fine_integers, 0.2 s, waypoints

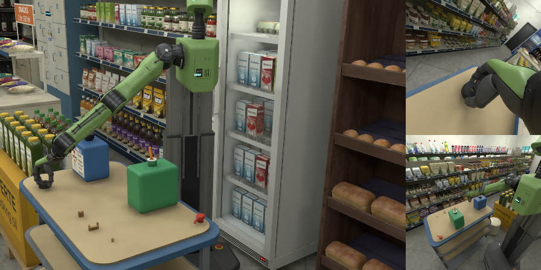R 298 -726 35, -4 -4 -100, -69 -72 6, 39, tips 16 19 124, 24 73 126, 6 74 125, -10 40 63. Base. Camera 2187 -602 801, -92 27 -29, 28 96 2
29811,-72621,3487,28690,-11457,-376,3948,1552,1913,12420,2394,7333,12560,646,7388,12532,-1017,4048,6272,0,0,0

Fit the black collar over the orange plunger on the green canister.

29908,-72651,5558,28175,-12703,-414,2507,1636,3461,12130,2276,6357,12384,627,6494,12337,-1018,4049,6031,1,0,1
